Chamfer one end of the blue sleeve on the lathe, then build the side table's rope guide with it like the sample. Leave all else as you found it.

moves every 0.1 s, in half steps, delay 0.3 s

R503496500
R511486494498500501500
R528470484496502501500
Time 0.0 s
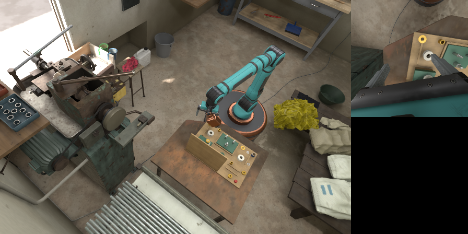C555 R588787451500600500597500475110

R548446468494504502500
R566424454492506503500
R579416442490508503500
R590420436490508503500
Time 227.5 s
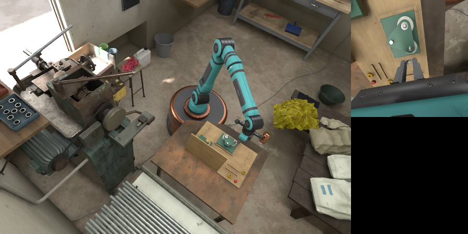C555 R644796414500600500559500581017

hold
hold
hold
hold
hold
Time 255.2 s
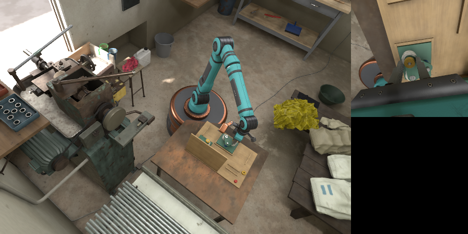C555 R641804418500600501467501406034

R501498502498366501500
R500496503500366500500
R500496503499366498500
R498496501499368498500
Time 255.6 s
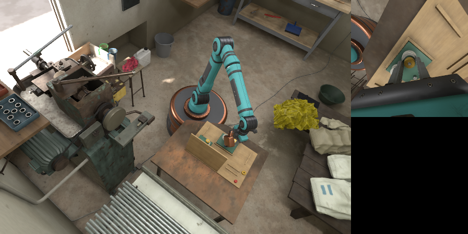C555 R641804418500600501538501408034

R500498503499368498500
R500498503500366500500
R500498503500366500500
R498496501500366500500
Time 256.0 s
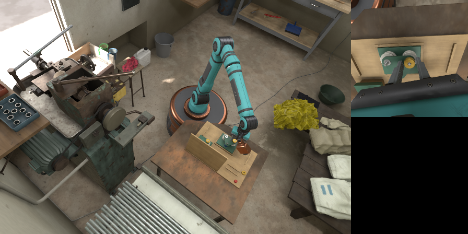C555 R641804418500600500594500466034

R498496501499366498500
R498498501502366499500
R500498503502366499500
R501498502500366500500
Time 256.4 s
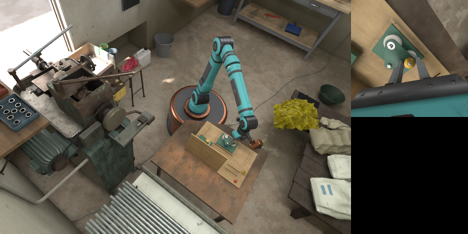C555 R641804418499600500583501556034

R501496502500368500500
R500496503500368500500
R500498503500366500500
R500498503500366500500
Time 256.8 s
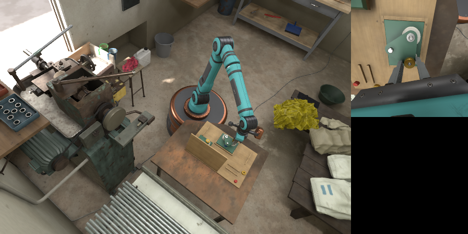C555 R641804418500600500524500597034

R500498503500366500500
R500496503501366502500
R500496503501366502500
R501496502501374502500
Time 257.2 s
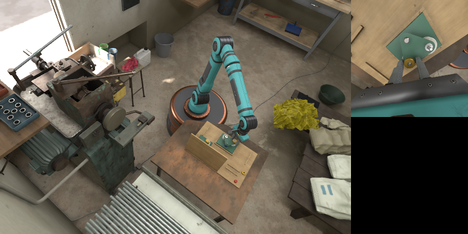C555 R641804418500600499445501583034

R501498502500414500500
R500498503500456500500
hold
hold
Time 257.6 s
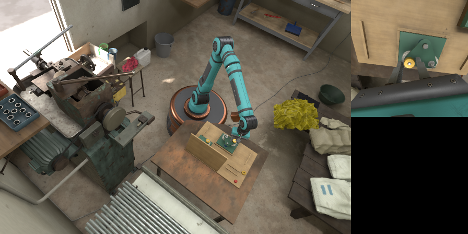C555 R641804418500600500400500508034

hold
R498498501500548500466
R498498501500594500500
R500498503500626500500
